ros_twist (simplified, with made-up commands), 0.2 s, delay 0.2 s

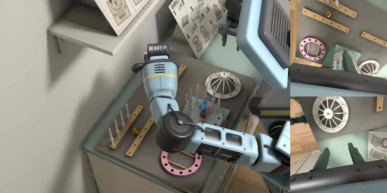R 416 -252 978, 0 0 -100, 100 1 0, 52. L 540 137 1014, -1 0 -100, 17 -99 0, 24. Base. Camera 41 997 2196, 35 -53 -77, -87 -49 -6

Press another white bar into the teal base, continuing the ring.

right_twist: {linear: {x: 0.000, y: 0.000, z: 0.000}, angular: {x: 0.00, y: 0.00, z: 0.00}}
right_gripper: {position: 0.052}
left_twist: {linear: {x: 0.197, y: 0.096, z: -0.065}, angular: {x: 0.00, y: 0.00, z: 0.00}}
left_gripper: {position: 0.024}
cmd_vel: {linear: {x: 0.000, y: 0.000}, angular: {z: 0.00}}
